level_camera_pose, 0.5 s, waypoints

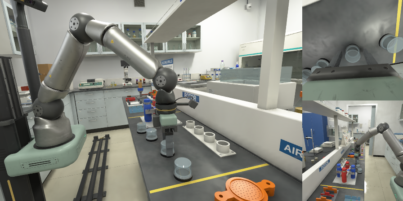R 42 255 465, 0 100 0, 6 0 -100, 68. Camera 283, -1 20 98, 100 5 0
R510564366500600500506500400068

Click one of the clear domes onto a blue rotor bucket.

R510562366500600500506500400028
